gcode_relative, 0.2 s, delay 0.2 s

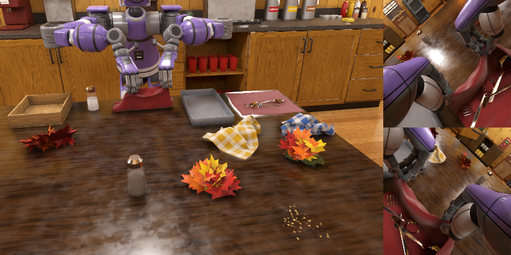R 553 -37 853, 0 0 -100, 94 35 0, 0, tips 16 42 122, 21 57 125, 4 56 125, -13 52 122. L 541 97 862, 0 0 -100, -94 34 0, 0, tips 16 -45 121, 20 -57 125, 4 -56 124, -12 -54 122. Base. Camera 1770 -12 1258, -88 16 -44, 18 98 0

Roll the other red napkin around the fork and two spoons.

T2 G91 G1 X-0.4 Y0.3 Z0.4
